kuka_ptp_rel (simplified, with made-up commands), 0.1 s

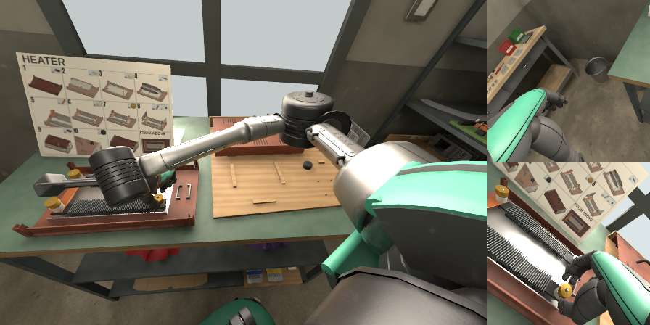R joints 92 31 -92 121 -133 102 -70, 450 -43 62, 0 0 -100, 92 -39 0, 30, tips 13 24 123, 24 68 125, 6 70 125, -10 42 58, -22 40 53. L joints 89 111 -70 137 68 -76 61, 378 424 166, -1 0 -100, -85 -52 1, 96, tips 15 12 123, 21 -106 124, 4 -106 125, -13 -107 122, -28 -104 102. Torso joints 213. Base. Head -35 37. Camera 141 -50 446, 55 -46 -70, -57 -82 9

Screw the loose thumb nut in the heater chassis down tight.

R: GRIP(31.1)
R: SET_ring({ring_x 0.0, ring_y 0.9, ring_z -1.2})
